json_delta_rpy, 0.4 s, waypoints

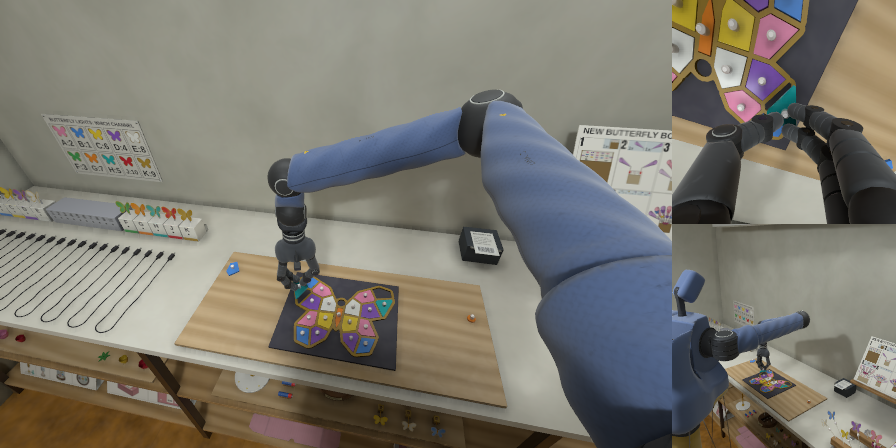R 762 -103 75, 1 0 -100, 18 98 0, 1, tips 0 -12 177, 15 14 178, -15 8 177. Head -17 38. Camera 140 -30 788, 75 -23 -62, -29 -96 0

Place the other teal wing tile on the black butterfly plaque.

{"arm": {"position": {"x": -3.2, "y": -5.7, "z": -17.6}, "rotation": {"roll": -0.2, "pitch": 0.3, "yaw": -2.3}, "thumb": {"thumb_x": 0.0, "thumb_y": 2.1, "thumb_z": -0.2}, "index": {"index_x": 0.0, "index_y": -3.6, "index_z": -1.2}, "middle": {"middle_x": 0.0, "middle_y": 0.3, "middle_z": 0.6}}}
